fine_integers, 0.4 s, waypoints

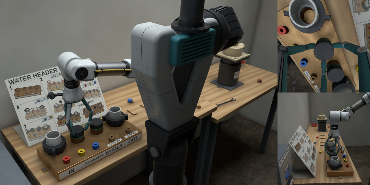R 456 72 98, 1 1 -100, 59 -81 0, 52, tips 0 -32 199, 28 16 199, -28 17 199. Base. Camera -442 513 787, 67 -58 -47, -65 -76 1
45589,7192,9822,-29821,-9794,-144,5198,0,-3167,19877,2795,1631,19925,-2849,1691,19938,0,0,0

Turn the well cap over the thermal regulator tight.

45519,7121,9927,-29779,-9968,4,5426,0,-3263,19876,2954,1709,19938,-3022,1775,19958,0,10,1
